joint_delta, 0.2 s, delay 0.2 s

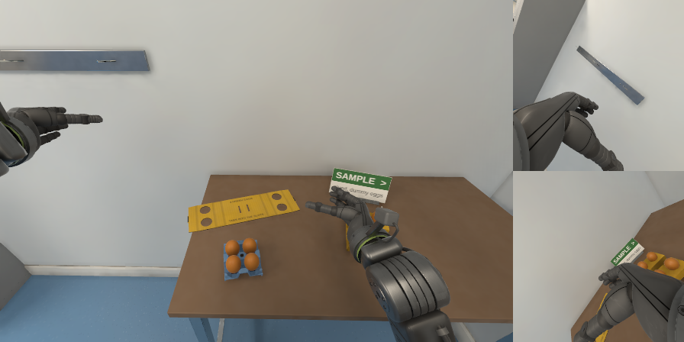R joints 13 17 -19 144 1 -74 116, 489 -97 261, 65 76 -10, 73 -65 -21, 81, tips 13 -10 103, 18 89 104, 3 90 105, -11 90 102, -24 88 86. L joints 34 100 -9 139 42 -70 158, 476 361 425, 92 -31 -24, -31 -95 5, 81, tips 13 10 103, 18 -89 104, 3 -89 105, -11 -90 102, -24 -88 86. Torso joints 733. Base. Camera 139 9 570, 81 8 -58, 10 -100 0

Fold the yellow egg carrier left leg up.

R500499499501499499500500 L504503495500500503502500 B536435571
